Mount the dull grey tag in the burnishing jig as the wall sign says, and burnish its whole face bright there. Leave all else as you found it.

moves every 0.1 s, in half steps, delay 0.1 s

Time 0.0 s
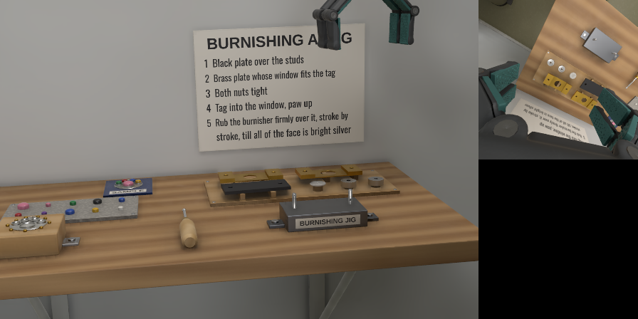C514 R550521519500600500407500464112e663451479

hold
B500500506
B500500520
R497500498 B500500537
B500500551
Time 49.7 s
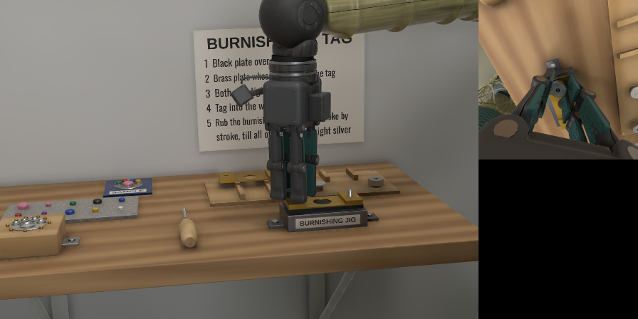C514 R519565484500600500550500587022e630503533

R500498503500592500500
R500498503500602500500e507462482
R500498503500606500500e504464482
R500498503500608500500
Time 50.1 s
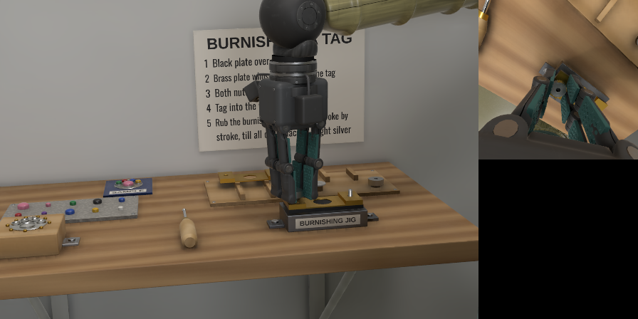C514 R519565484500600500593500537021e631497530

R500498503500606500500e504458476
R500498503500606500500
R500498503500610500500e503454472
R499498504501612499500
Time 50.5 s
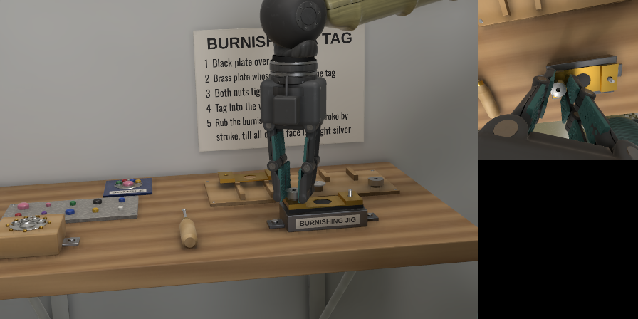C514 R519565484500600500591500458021e632488525

R499498504501610499500e499452467
R499498504500612500500
R499498504500612500500e498448463
R499498504500612500500
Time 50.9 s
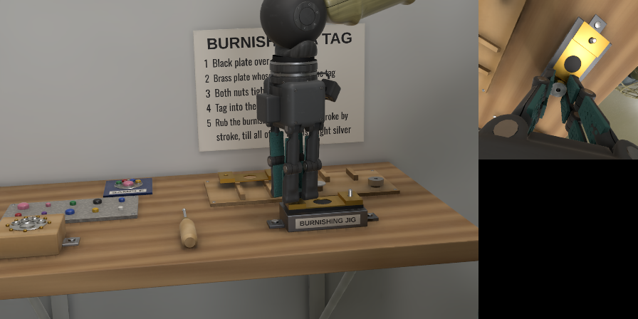C514 R519565484500600500531500405021e632478518

R499498504500612500500e493444453
R499498504500612500500
R499498504500612500500e491442445
R499498504501612499500e488444442
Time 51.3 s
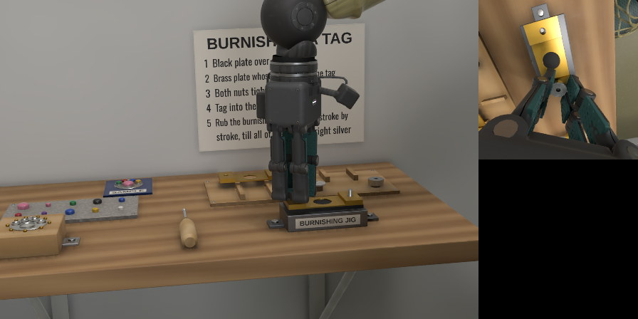C514 R519565484499600500450499413021e631466509

R499498504501612499500
R499498504500610500500e479438428
R499498504500610500500e477440425
R500498503501612499500e472442418
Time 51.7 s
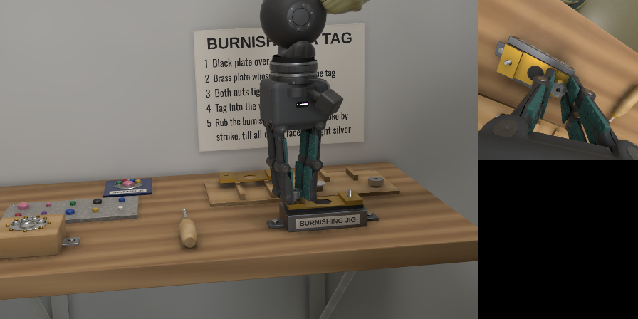C514 R519565484500600499403499478021e627454495

R500498503501614499500
R499498501501612499500e463444405
R499498501501612499500
R499498504501590499500e463462419
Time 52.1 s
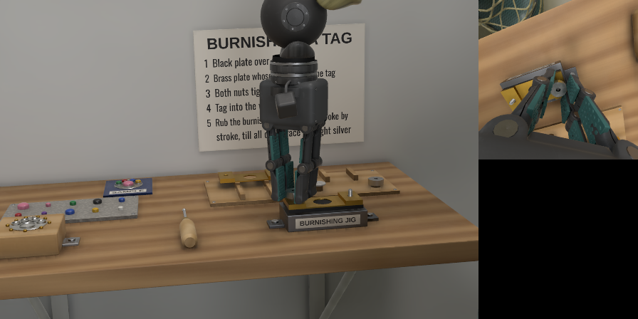C514 R519565484499600500418500557021e621442478

R499496504501548499500
hold
hold
R500500500500500500500
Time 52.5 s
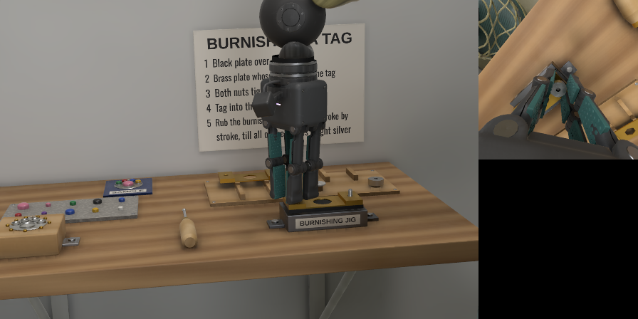C514 R519565484500600500440500580021e616437467

hold
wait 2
R499498501500476500510
R500498503500450500509e521520544
R500498503500422500500e532534570
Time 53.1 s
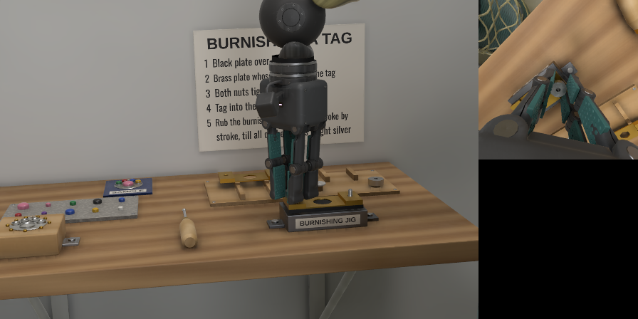C514 R519565485500600500431500572025e617438469

R500498500501400499500e535546587
R497500500500392500500
R499500501500392500500e530556585
R500500500500390500500
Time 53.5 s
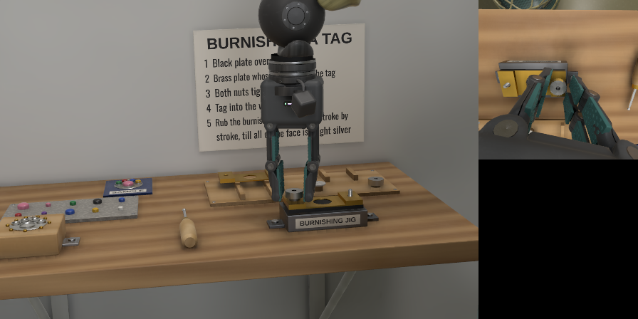C514 R519564485500600500400500506030e624446485

R500500500500392500500e523558575
R499500499500392500500e519560574
R500502500500390500500
R500500500500390500500e512558558
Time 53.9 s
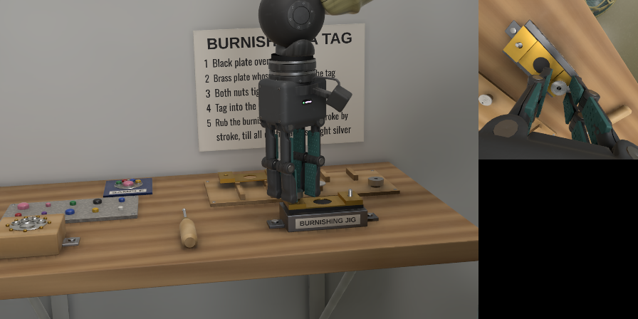C514 R519564485500600500428500430030e629459502

R499500499500392500500e509560555
R500500500500390500500
R500500500500390500500e505554545
R500500497501390501500
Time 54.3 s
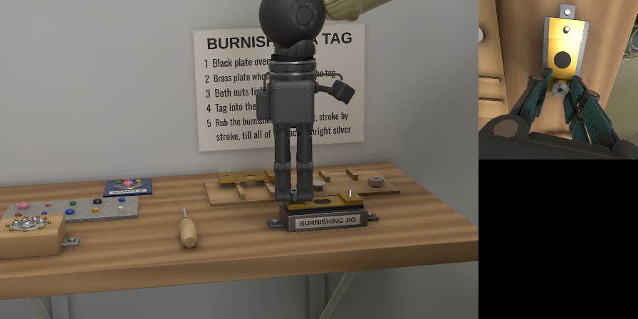C514 R519564485500600500503500400030e631472513

R500502500501392501500e501552538
R500500500501392499500
R499500499501390499500e497548531
R499500499500390500500
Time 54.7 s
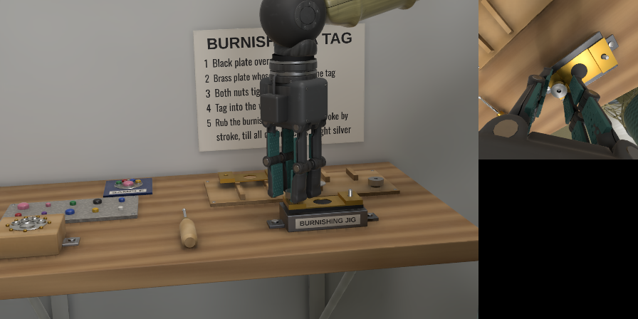C514 R519564485500600500576500435030e632482522

R500500500500392500500e500548528
R500500500500394500500
R499502499501394499500e494540523
R500500500501394499500
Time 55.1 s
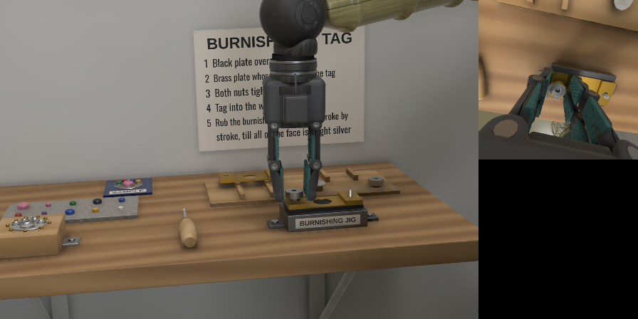C514 R519564485500600500599500511030e631492528

R500500500500396500500e496542521
R500500500500396500500
R500502500500398500500e494540517
R500500497500426500500
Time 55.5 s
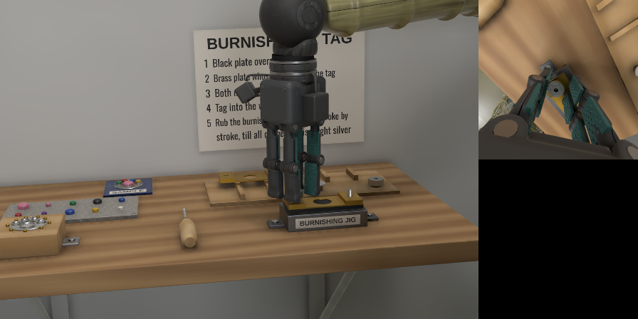C514 R519564485500600500562500578030e630501532

hold
R499500499500494500500
R499500499
hold
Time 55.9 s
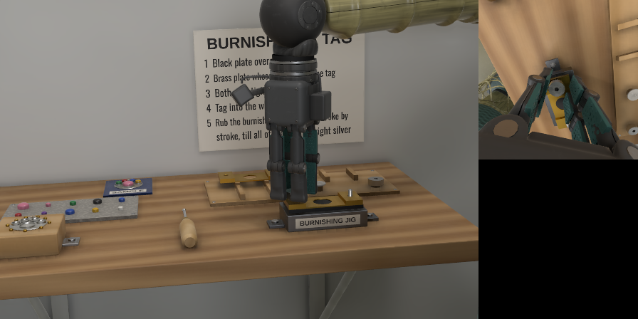C514 R519565485500600500542500591030e630505534

hold
hold
R500500500500524500470
R500500500500550500500e501484493
R499498499500576500500
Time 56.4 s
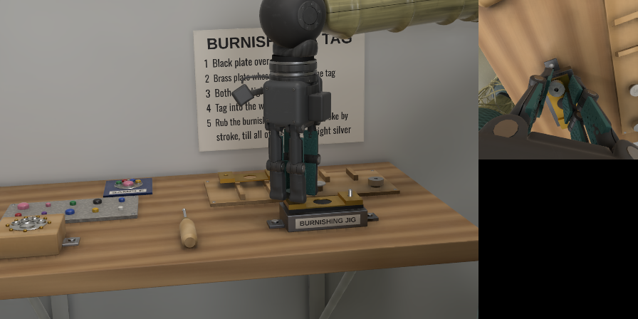C514 R519565484500600500553501585023e630504533

R500498503500596500500e504468484
R500498503500604500500
R500498503500604500500e504462482
R500498503500606500500
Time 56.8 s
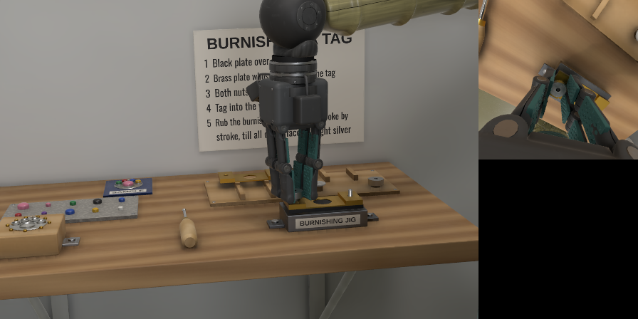C514 R519565484500600500595500530021e631497530

R500498503500606500500e503458477
R500498503500608500500
R500498503500610500500e502456473
R500498503500610500500
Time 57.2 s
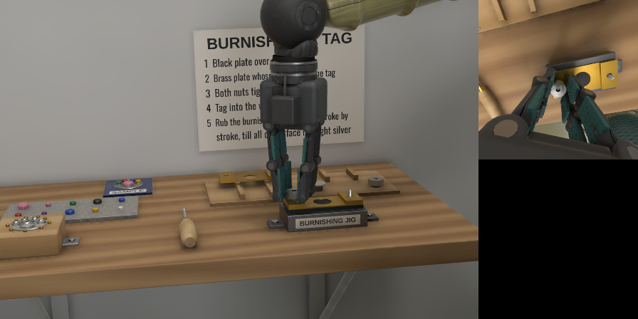C514 R519565484499600500588500452021e632488525

R499498504500610500500e499452467
R497498503499610499500
R497498503499612499500e496448462
R497498503501612499500e496448459
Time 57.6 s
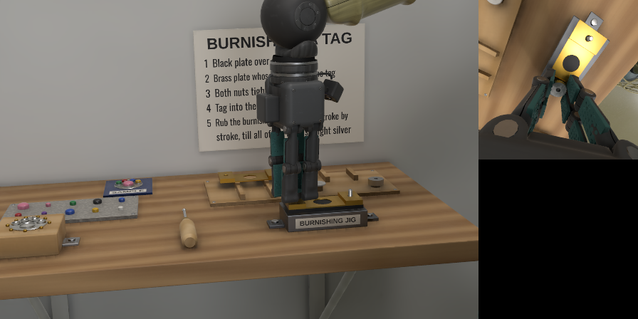C514 R519565484500600499525499403021e632478519

R499498504501612499500
R499498504500610500500e492442449
R499498504500610500500e492442446
R499498504500612500500e488442439
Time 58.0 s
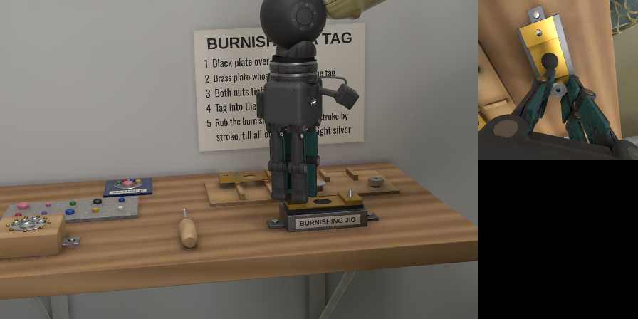C514 R519565484500600499445499416021e631467509

R499498504501612499500e484440435
R499498504501610499500
R499498504501610499500e477438422
R499498504501612499500e473440418
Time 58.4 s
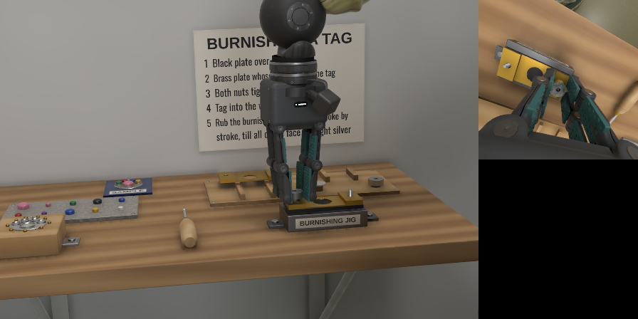C514 R519565484500600499401500484022e627454496

R499498501501612499500e470442412
R500496503503590500500
R500500500500496500500e501502504
hold
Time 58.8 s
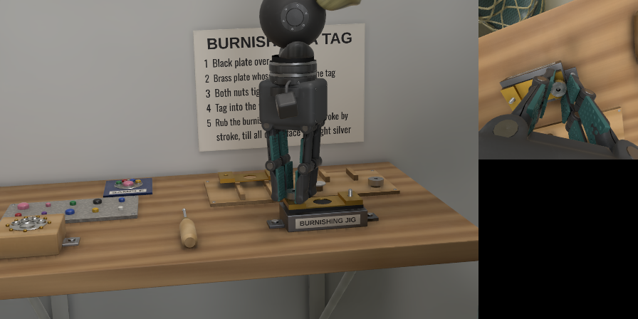C514 R519565484500600500411500546022e622443480

hold
hold
hold
R500500500500498500511
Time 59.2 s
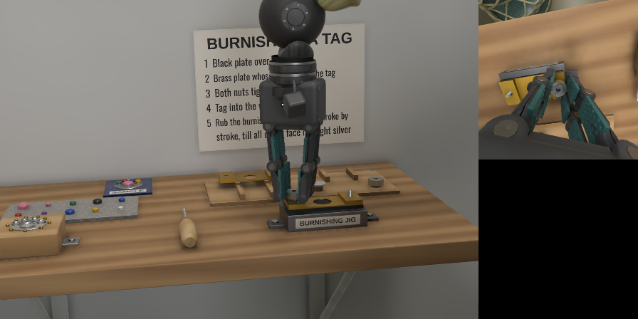C514 R519565484500600499406500533021e623445484

hold
hold
hold
hold
R500488500
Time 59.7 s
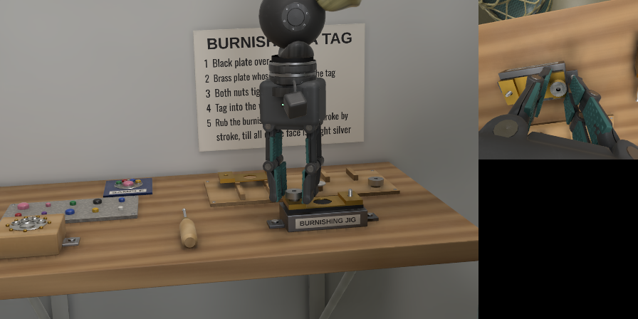C514 R519565485500600499405500532032e623446484

R501474501
R508470509500498500500
R517476517500496500500
R528488531500492500500e541512519
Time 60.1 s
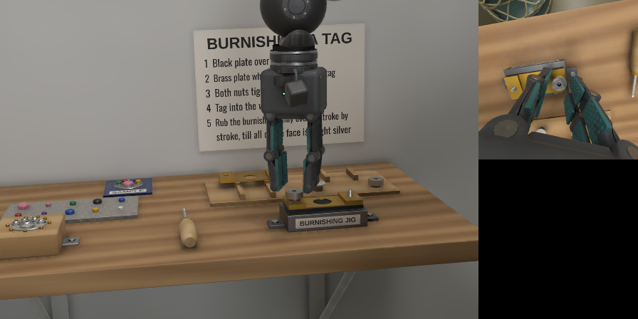C514 R520561485500600499405500532032e626445483

R539498543500486500500e551520529
R552504556500480500500e562526535
R560506564500474500500e570532537
R564506568503472500500e575538539
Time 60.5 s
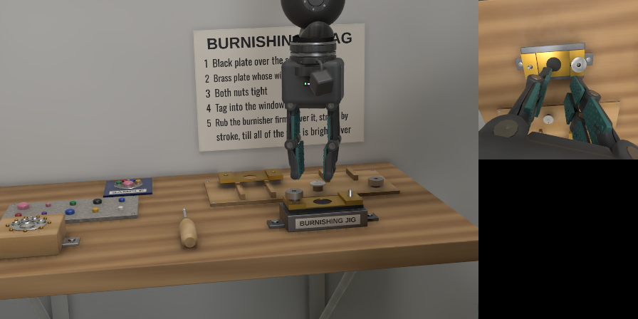C514 R528559495500600499402500522032e637449489

R566508570503470500500e576542537
R564508569501472499500e575544533
R563508567501474499500e570544529
R556508563501478499500e562538523
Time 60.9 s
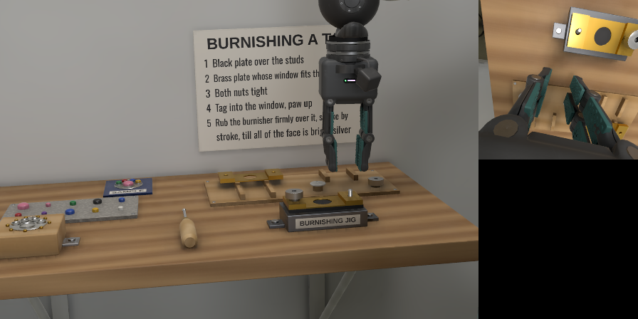C514 R543561510500600499400500500032e654458497

R549510553501484499500e551532517
R534514537501490499500
R518516521
R508512509
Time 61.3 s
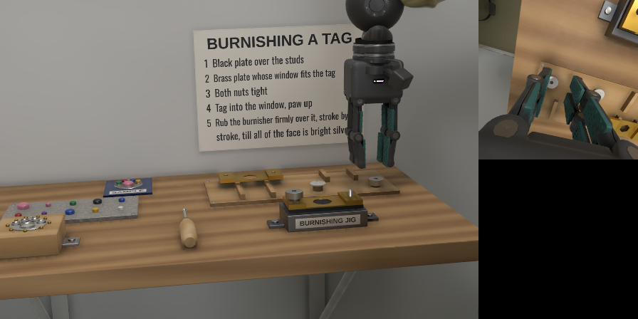C514 R553564521500600499401500487032e666466502

R503506503
R500500500
hold
hold
R500512500
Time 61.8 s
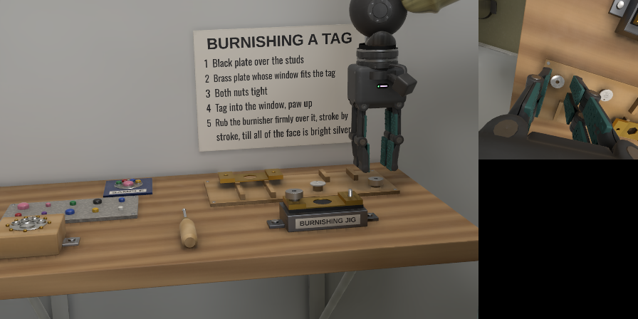C514 R555565523500600500401500487032e666467502

R500528503
R500534503
R500528500e497510511
R500516497
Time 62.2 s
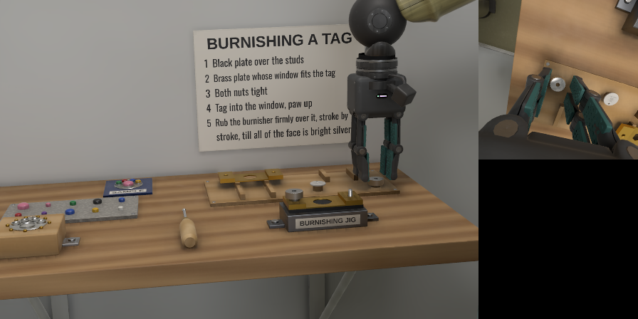C514 R555570523500600500401500487032e665467503

hold
R500500500
hold
hold
hold
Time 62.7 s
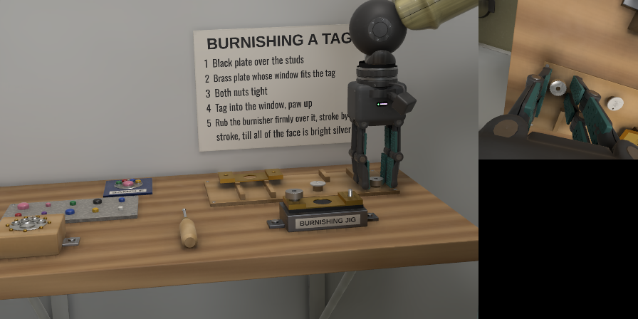C514 R555572523500600500401500487032e665468504

R499500499500500500480
hold
hold
hold
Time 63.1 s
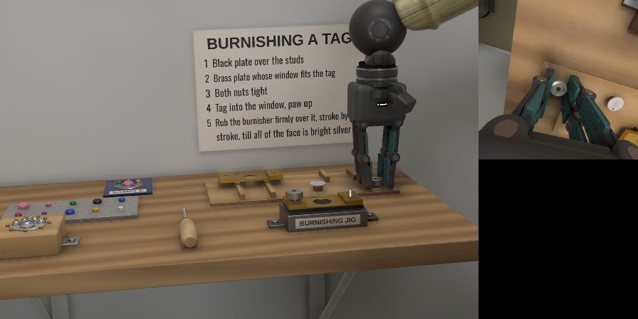C514 R555572523500600500401500487022e665468504

R500492500
R500472500
R500452497
R497446494e513488485
R494452489e507490487
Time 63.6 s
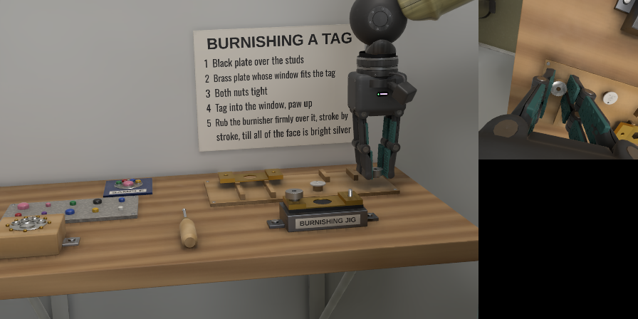C514 R555567523500600500401500487022e666467502

R488468476e497486486
R481482457e486480486
R471490433e473474484
R463494416e463468480
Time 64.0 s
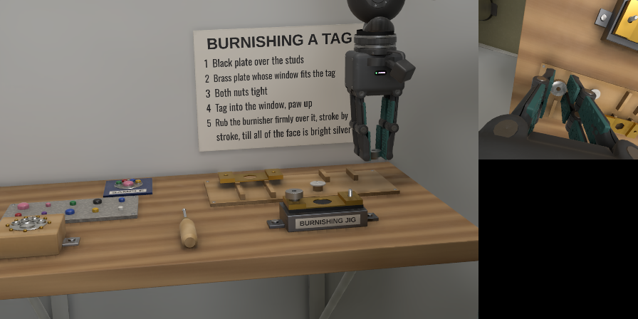C514 R552559518500600500401500487022e666463499

R458498406e455466477
R457498405e454466476
R463500413e456470478
R471504430e462478484
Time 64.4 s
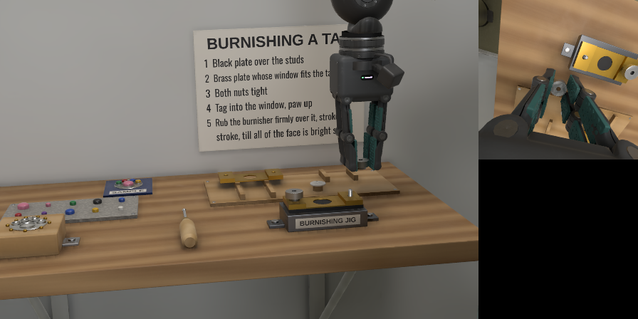C514 R544559498500600501401501487022e656456494

R481512455e472488494
R489516474e480496500
R494510489e493500501
Re499502501
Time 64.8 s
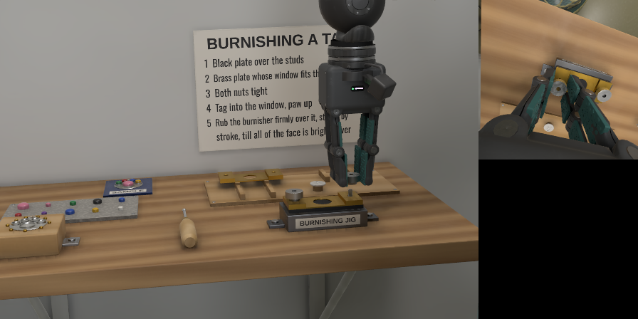C514 R539561487500600500401500487022e649452491

hold
hold
hold
R500502503
R500504503
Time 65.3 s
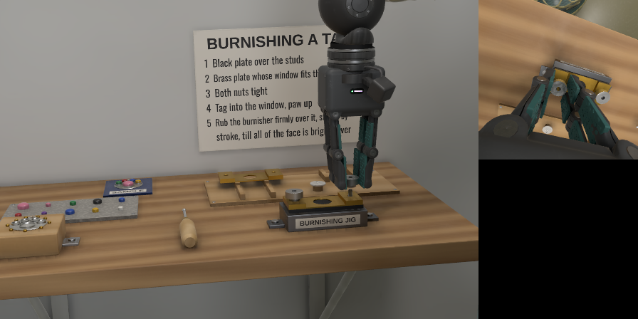C514 R539561487500600500401500487022e648452491

R500506503
R500506500
R499506499
R499506499
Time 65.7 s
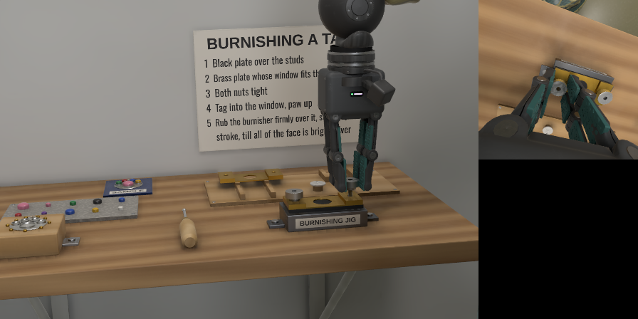C514 R539563488500600500401500487022e648453492

R500508500
R500508500
hold
hold
